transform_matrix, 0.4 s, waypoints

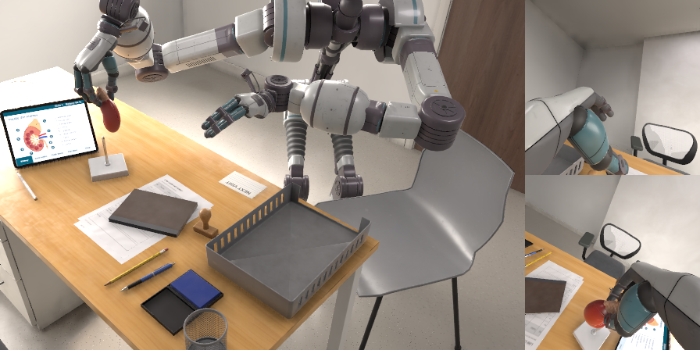R 448 -722 250, 3 7 -100, 67 -74 -3, 18, tips 21 37 153, 30 76 154, 6 74 154. L 597 -425 237, 39 -79 -47, -80 -3 -60, 92, tips 21 -2 154, 30 -114 155, 6 -114 154. Camera 1659 -387 839, -82 8 -57, 6 100 4
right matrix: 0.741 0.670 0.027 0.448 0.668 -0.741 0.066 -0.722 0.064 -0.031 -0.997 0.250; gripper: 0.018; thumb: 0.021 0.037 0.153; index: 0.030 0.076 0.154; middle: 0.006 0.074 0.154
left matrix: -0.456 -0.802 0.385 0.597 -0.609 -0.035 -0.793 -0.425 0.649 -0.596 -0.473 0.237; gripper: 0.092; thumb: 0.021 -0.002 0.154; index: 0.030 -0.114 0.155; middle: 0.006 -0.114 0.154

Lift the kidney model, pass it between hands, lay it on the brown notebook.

right matrix: 0.875 0.463 0.140 0.553 0.364 -0.821 0.440 -0.597 0.319 -0.334 -0.887 0.244; gripper: 0.003; thumb: 0.023 0.060 0.145; index: 0.030 0.061 0.149; middle: 0.006 0.065 0.150
left matrix: -0.456 -0.803 0.385 0.598 -0.609 -0.034 -0.793 -0.425 0.650 -0.595 -0.473 0.236; gripper: 0.091; middle: 0.006 -0.115 0.154
